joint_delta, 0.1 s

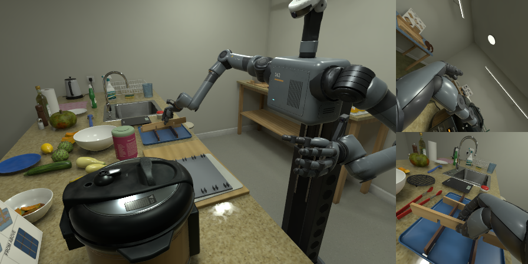R joints 60 95 -104 100 28 -49 156, 550 -591 113, 42 -3 -91, 10 -99 8, 2, tips 16 36 123, 24 55 125, 6 55 124, -13 42 57. L joints -52 29 20 137 -101 -14 -127, 403 367 351, 90 -39 17, -39 -92 -6, 96, tips 17 13 122, 29 -106 123, 6 -107 125, -18 -107 121. Torso joints 808. Base. Camera 778 748 598, -29 -87 -39, -94 33 -2

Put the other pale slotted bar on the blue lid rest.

R476472498442500525519498t502521492i499488496m500491495r500499500 L498503500499498497505500
